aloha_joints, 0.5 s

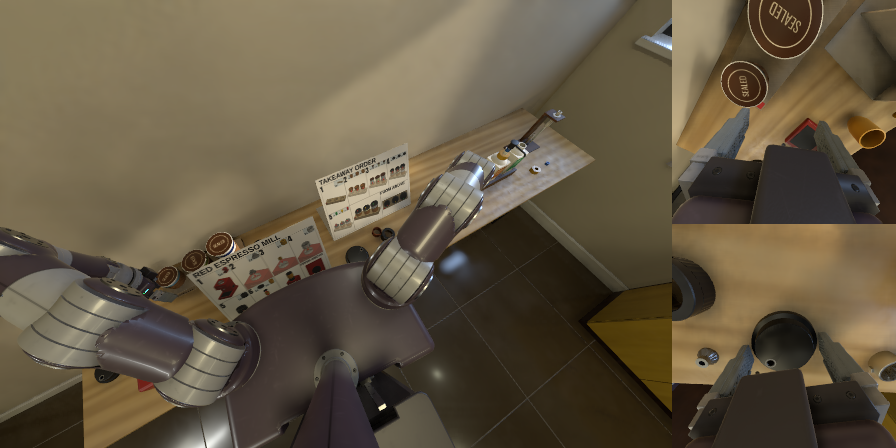R joints 64 66 32 73 -1 9 -83, 226 -526 24, 0 0 -100, 34 -94 0, 94. L joints 40 49 18 93 1 19 -98, 372 450 165, 1 0 -100, -83 -55 -1, 94. Torso joints 877. Base. Camera 0 -26 933, 42 -18 -89, -40 -91 0
[0.704, 0.863, 0.316, 1.618, 0.026, 0.339, -1.715, 1.00, 1.114, 1.145, 0.560, 1.275, -0.011, 0.160, -1.453, 1.00, 0.877, 0.000, 0.000, 0.000]

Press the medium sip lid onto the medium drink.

[0.704, 0.863, 0.316, 1.618, 0.025, 0.339, -1.714, 1.00, 1.113, 1.161, 0.557, 1.262, -0.014, 0.160, -1.448, 0.80, 0.877, 0.000, 0.000, 0.000]
